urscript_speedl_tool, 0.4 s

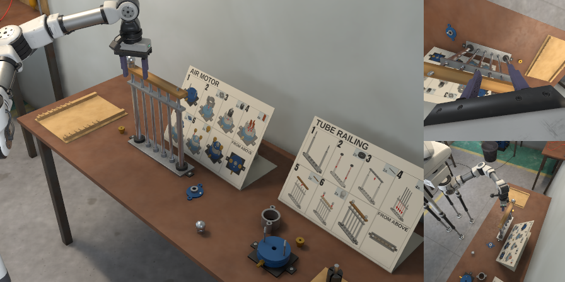R -253 771 1458, 0 100 0, -97 0 26, 58. Base. Camera 1117, 0 58 81, 100 0 0

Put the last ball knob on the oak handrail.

speedl(in_tool([0.156, -0.133, 0.100, -0.02, -0.01, -0.22]), a=5)
rq_move(121)
set_base([0.000, 0.000, 0.000])
